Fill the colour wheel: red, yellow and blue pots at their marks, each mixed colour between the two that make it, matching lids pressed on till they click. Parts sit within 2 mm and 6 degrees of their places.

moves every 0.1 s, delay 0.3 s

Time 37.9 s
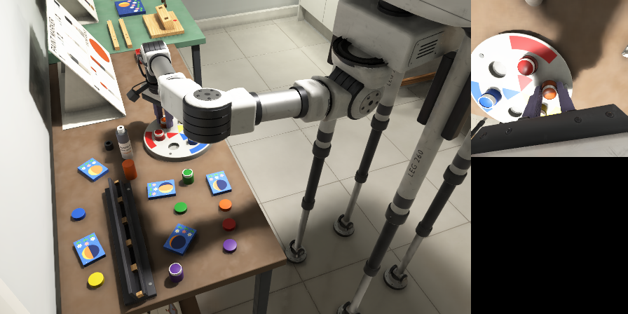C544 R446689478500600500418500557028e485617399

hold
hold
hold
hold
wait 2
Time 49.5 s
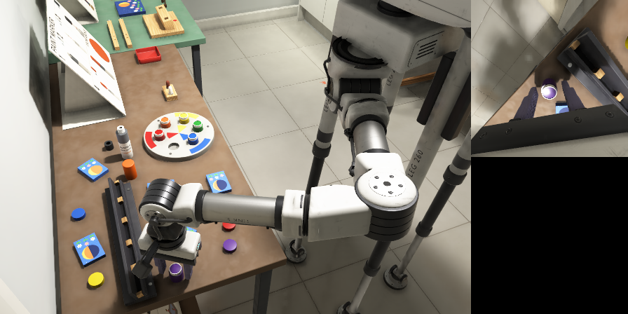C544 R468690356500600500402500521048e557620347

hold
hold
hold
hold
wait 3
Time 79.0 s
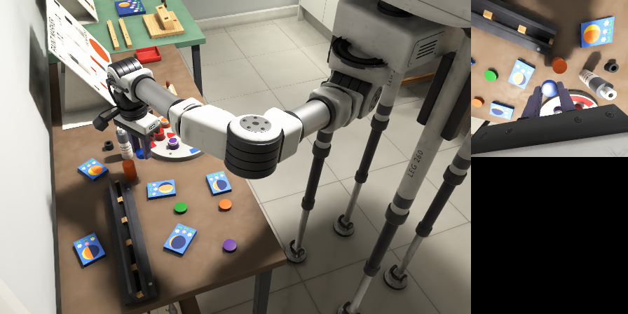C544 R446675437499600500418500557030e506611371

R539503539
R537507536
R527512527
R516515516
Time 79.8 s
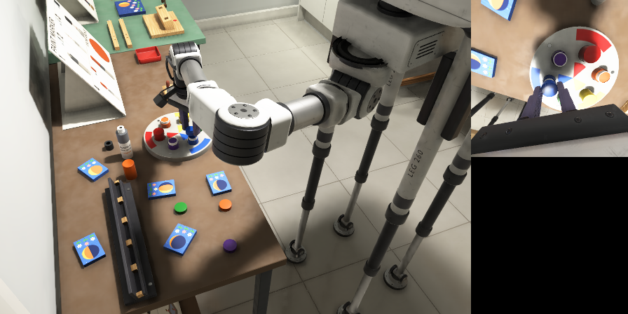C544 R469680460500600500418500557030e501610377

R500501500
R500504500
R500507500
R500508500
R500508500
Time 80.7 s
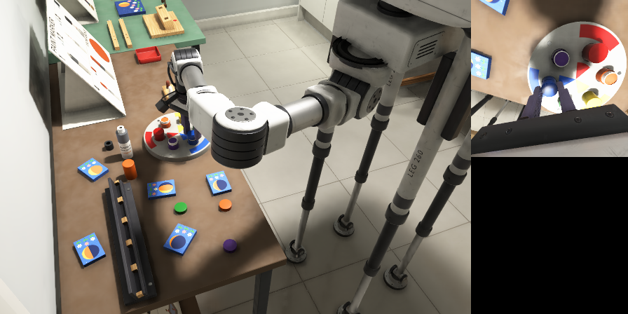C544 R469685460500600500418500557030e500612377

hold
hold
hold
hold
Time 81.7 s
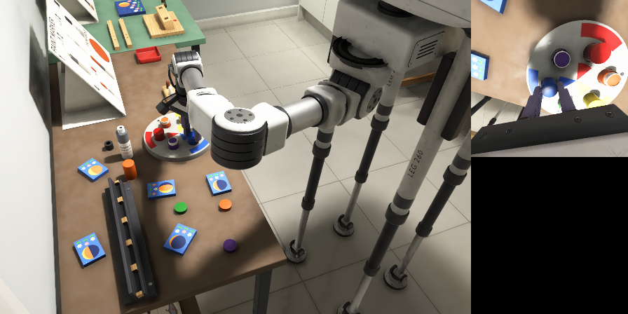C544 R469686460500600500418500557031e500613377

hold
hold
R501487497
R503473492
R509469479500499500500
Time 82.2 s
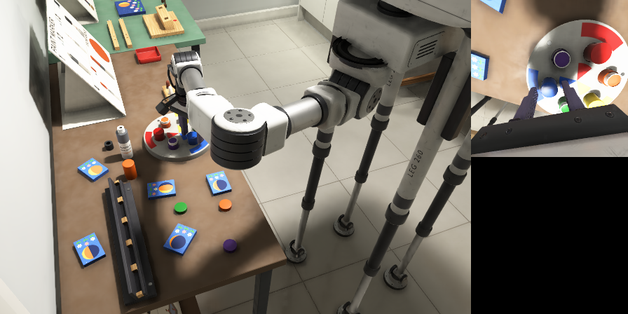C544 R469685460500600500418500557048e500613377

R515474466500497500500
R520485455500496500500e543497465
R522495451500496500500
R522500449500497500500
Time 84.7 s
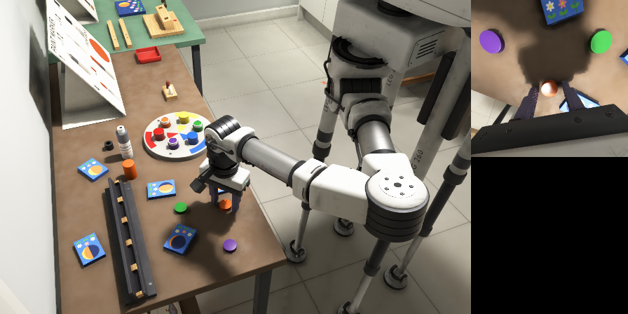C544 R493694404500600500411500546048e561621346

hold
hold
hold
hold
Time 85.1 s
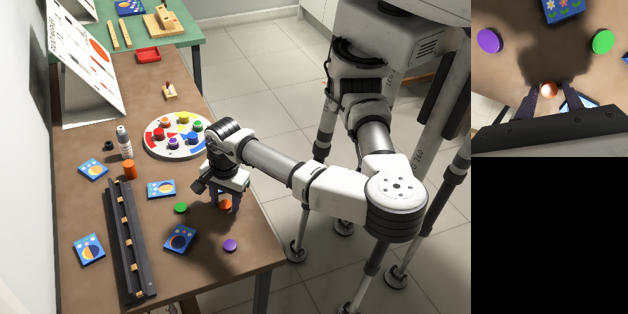C544 R493694404500600500411500546048e561621347

hold
hold
hold
hold
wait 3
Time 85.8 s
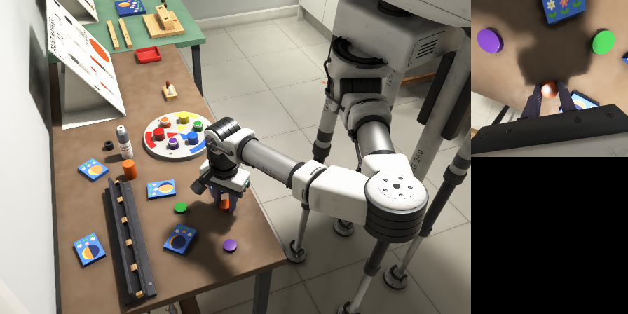C544 R493694404500600500411500546031e561621347

R500487500
R499473502
R495463509
R489460517
R481470529
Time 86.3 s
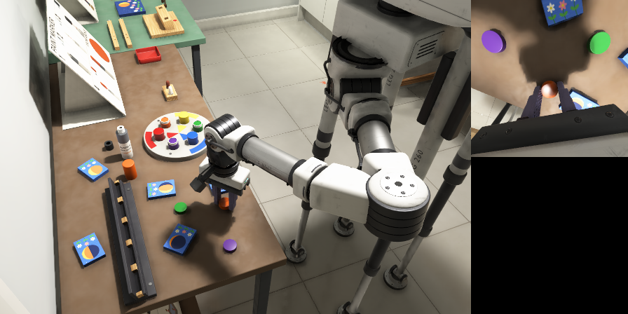C544 R493688404500600500411500546031e562618347

R475484539
R472494544
R471498545
R471500545
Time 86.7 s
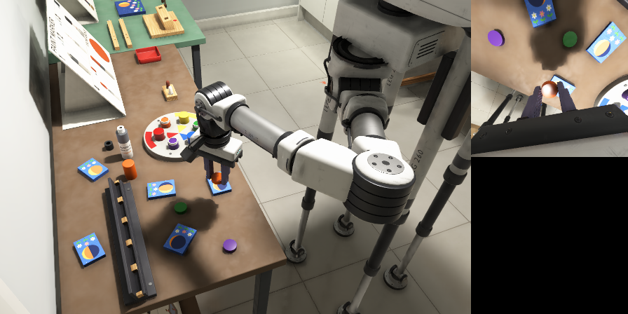C544 R486675416500600500411500546031e546610350

R472500545
R472500545
R471500545
R471500545
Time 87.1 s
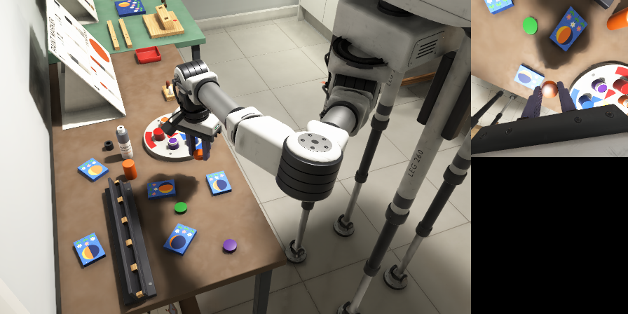C544 R472675437501600500411501546031e522609360

R472500545
R472499545
R472500545
R472503545501500501500
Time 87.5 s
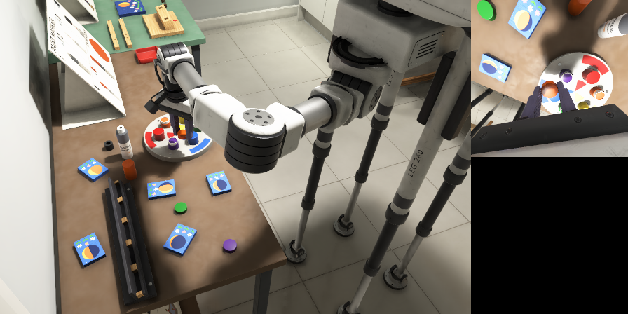C544 R461675455501600500411501546031e503609376

R474507542
R480512530
R488516517
R495511507
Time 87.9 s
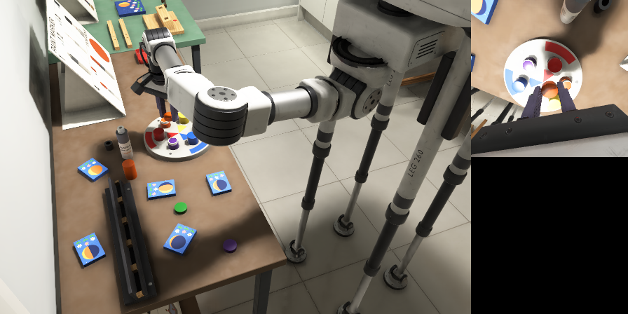C544 R448677475501600500411501546031e489610394

R499504502500500501500
hold
R500500499
hold
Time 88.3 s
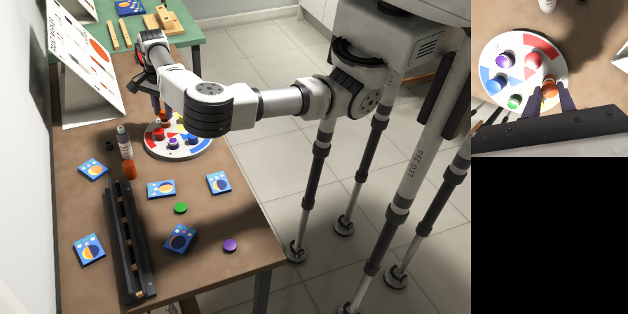C544 R446681478500600500411500546031e486613398

hold
R500504500
R500508500
R500510500
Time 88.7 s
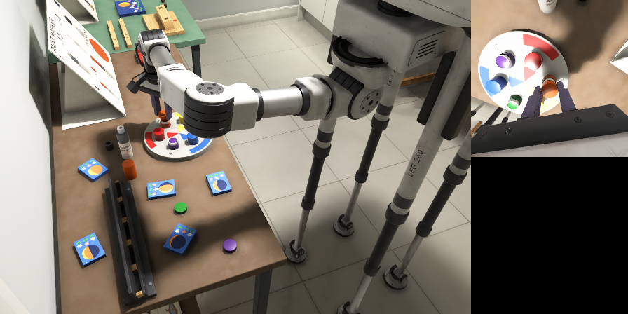C544 R446681478500600500411500546031e486613398

R500509500
R500508499
R500508499
R500508500
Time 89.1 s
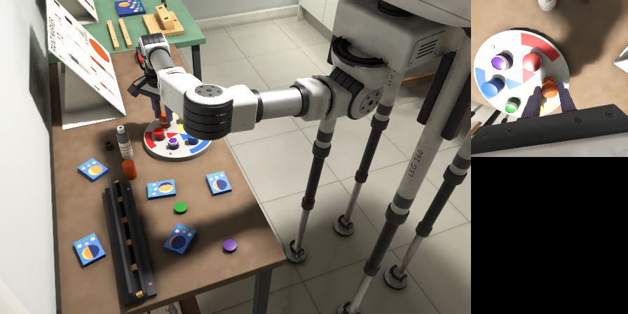C544 R446684478500600500411500546031e486615398

R500508500
hold
hold
hold
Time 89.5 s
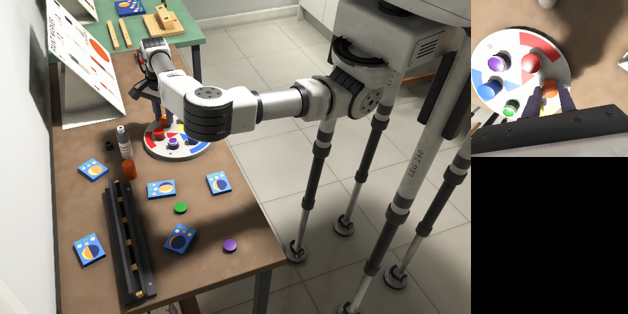C544 R446686478499600500411499546031e486616398

R500504500
R500501500500500499517
hold
hold
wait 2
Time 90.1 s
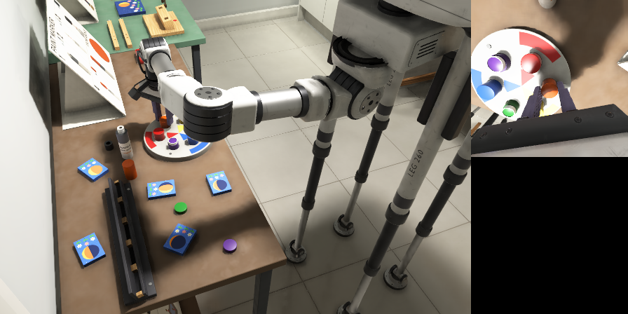C544 R446686478500600500411500546031e486616398

hold
hold
hold
R500487498
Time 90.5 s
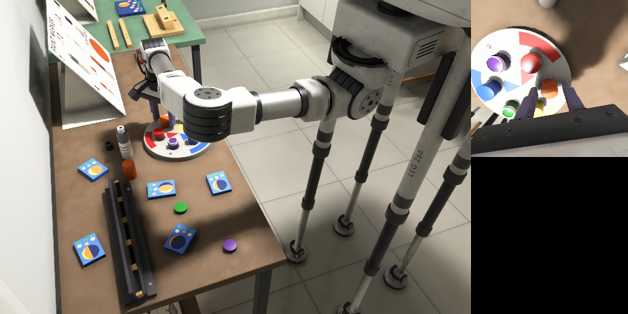C544 R446686478500600500411500546048e486616398

R501475494
R505470481e511488483
R508472468
R511482457
R513493452
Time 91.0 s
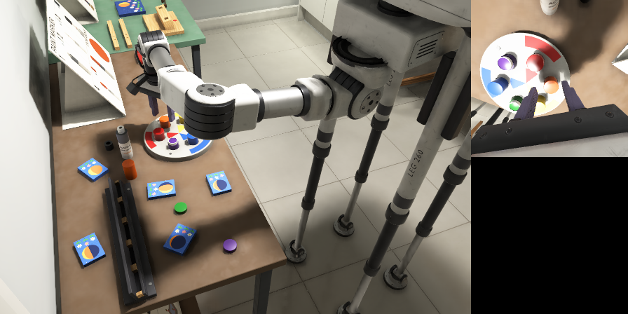C544 R447678475500600500411500546048e488612395

R513499450
R512500450
R512500450
R513500449
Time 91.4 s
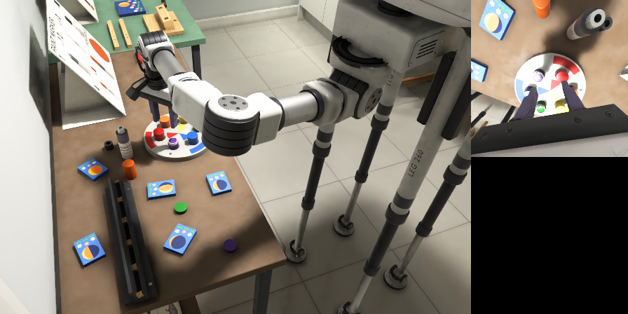C544 R453673452500600501411499546048e500609378

R513500449
R513501450
R512501450
R512501450
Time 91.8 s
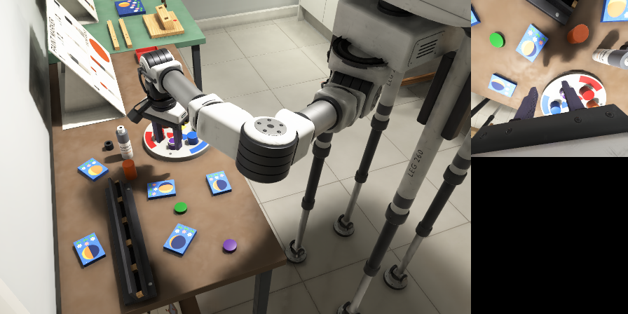C544 R458673433500600501411499546048e516610364

R512504451
R512508454
R509514467
R505518482
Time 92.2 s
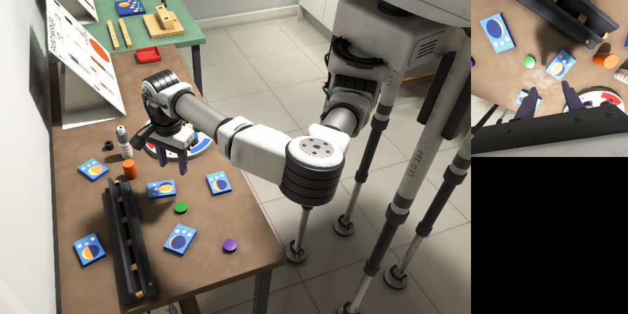C544 R464674409500600501411499546048e533611354

R501513493
hold
R500500500
hold
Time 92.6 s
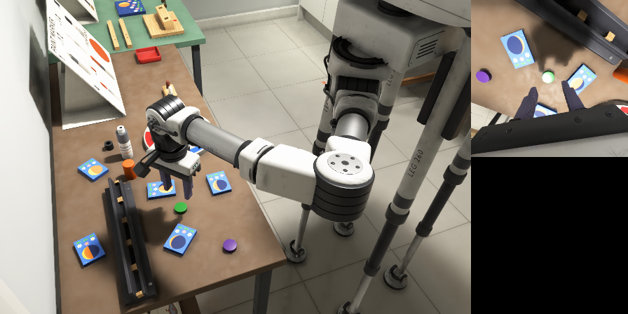C544 R466680402500600501411500546048e540615351

R500502500
R500510500
R500519499
R500526499
R500528499
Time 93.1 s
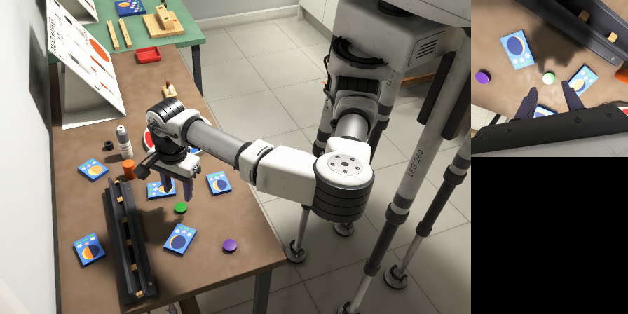C544 R466681402500600500411500546048e540615351

R500523500
R500515500
R500507500
hold
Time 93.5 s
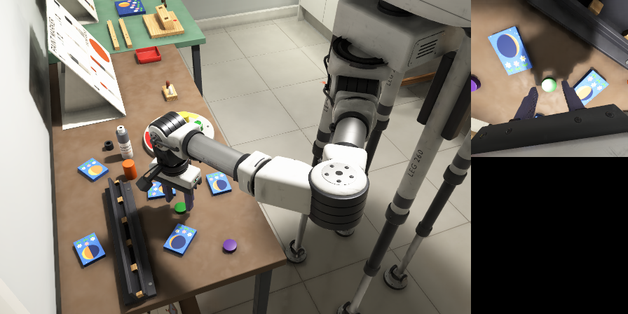C544 R466691401500600501411500546048e539621351

R500500499500500500472
hold
hold
R500500500
hold
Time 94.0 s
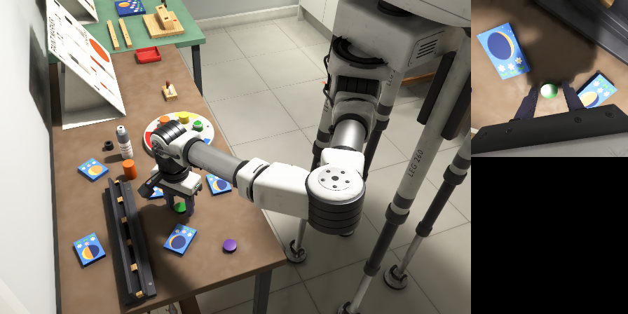C544 R466694401500600501411500546048e539622351

hold
hold
hold
R500488500
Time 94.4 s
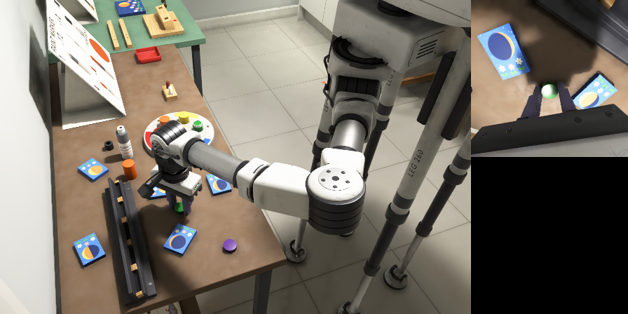C544 R466694401500600501411500546031e539622351

R500474502
R501463509
R502460518
R502469532
R503482543
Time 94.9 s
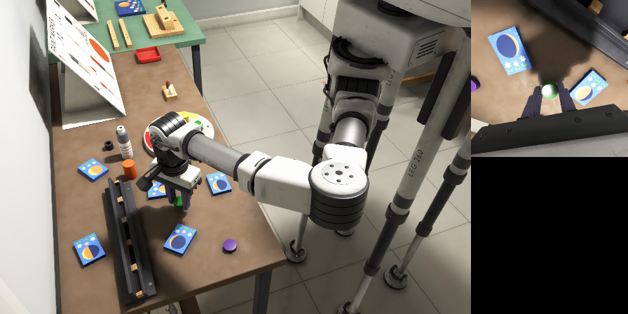C544 R466684403500600500411500546031e539616351

R503493550
R504498551e467499516
R504500552
R504500552
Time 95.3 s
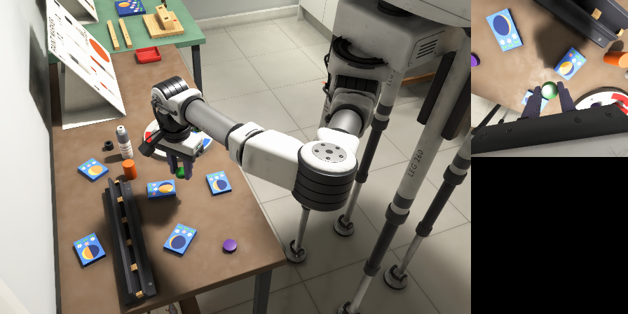C544 R467675422500600500411500546031e530610356

R504500552
R504500551
R504500551
R504501551
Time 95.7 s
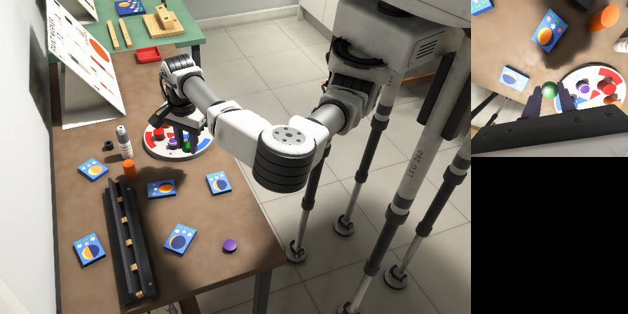C544 R469675442500600500411500546031e514610365

R504503551
R503507547
R502512534
R501516520
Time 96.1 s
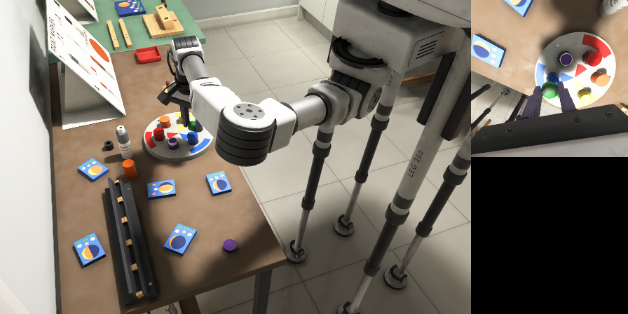C544 R471676467500600500411500546031e499608380

R501511508
R500504502
R500500500
hold
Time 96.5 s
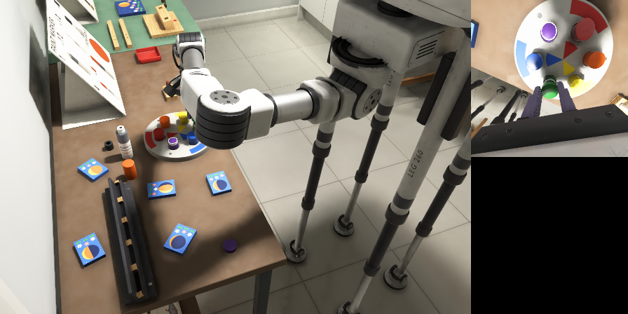C544 R471681474500600500411500546031e493611388

R500500500
R500504500
R500508500
R500509500
R500508500
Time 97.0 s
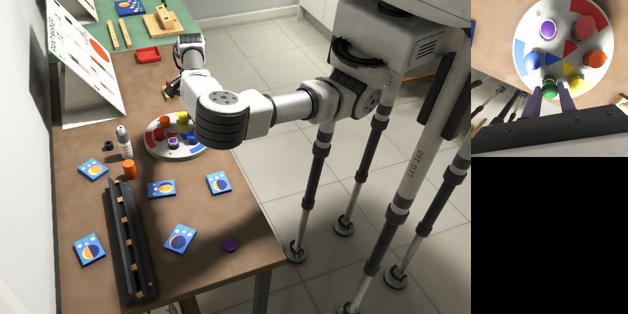C544 R471682474500600500411500546031e492611388

R500508499
R500508499
R500507500
R500507500
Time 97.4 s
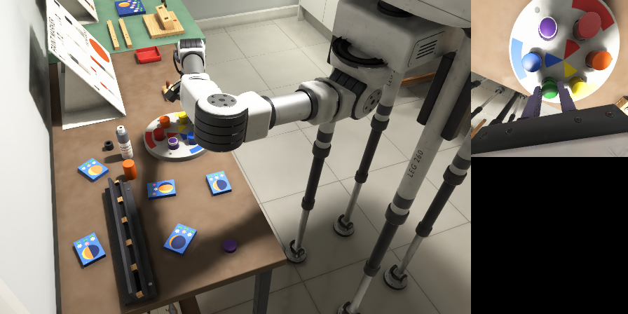C544 R471685474500600500411500546031e492613388

R500508500
hold
hold
hold
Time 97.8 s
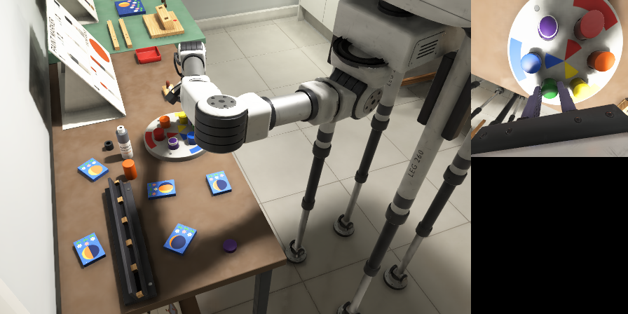C544 R471686474500600500411500546031e492613388

R500503500
R500501500500500500517
R500500500
hold
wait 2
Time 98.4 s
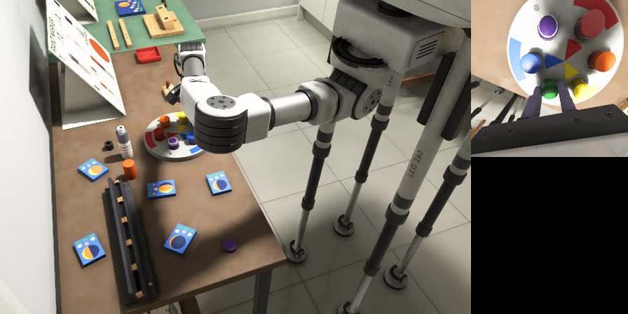C544 R471686474500600500411500546031e492613388

hold
hold
hold
R500487498
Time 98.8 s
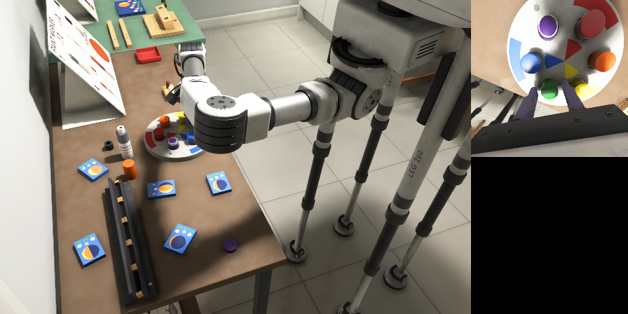C544 R471686474500600500411500546048e492613388

R501475494
R505469481
R509472467
R511482456
R513493451
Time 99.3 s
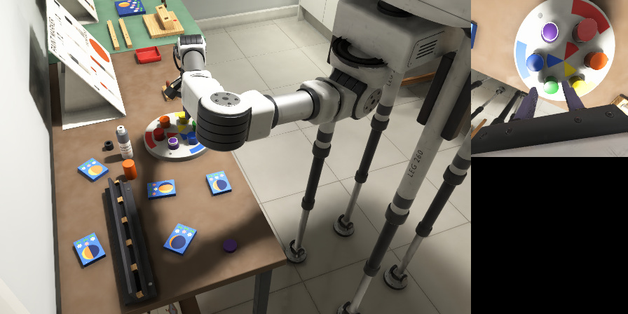C544 R472676469499600501411499546048e496609384

R513499449
R513500449
R513500449
R513500448
